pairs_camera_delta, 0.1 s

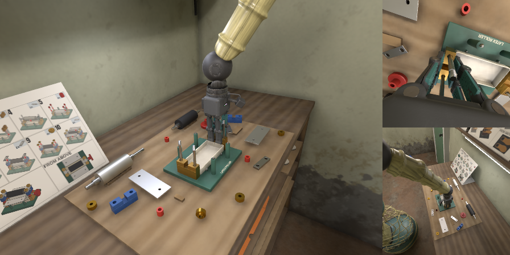R 88 26 757, 6 87 48, -56 43 -71, 20. Base. Camera 464, -5 -87 -48

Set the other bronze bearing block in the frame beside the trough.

position x=+0 y=+1 z=+1 grip=+10 | base forward=+0 left=+0 turn_left=+0.0
